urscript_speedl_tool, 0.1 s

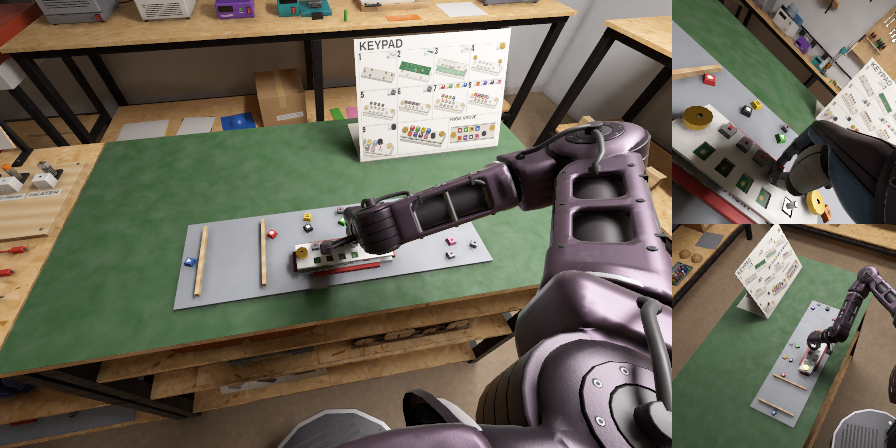R 33 508 361, -1 100 5, -16 -5 99, 3, tips 13 29 105, 13 51 106, 6 38 54, -9 35 48, -18 34 44. Base. Head -24 52. Camera 554, 0 78 62, 100 0 0

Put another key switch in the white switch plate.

speedl(in_tool([0.000, 0.000, 0.000, 0.00, 0.00, 0.00]), a=5)
rq_move(255)
set_thumb([-0.010, -0.040, 0.010])
set_index([-0.010, 0.050, 0.010])
set_middle([0.000, 0.000, 0.000])
set_ring([0.000, 0.000, 0.000])
set_little([0.000, 0.000, 0.000])
set_base([0.000, 0.000, 0.00])
set_head([0.00, 0.00])
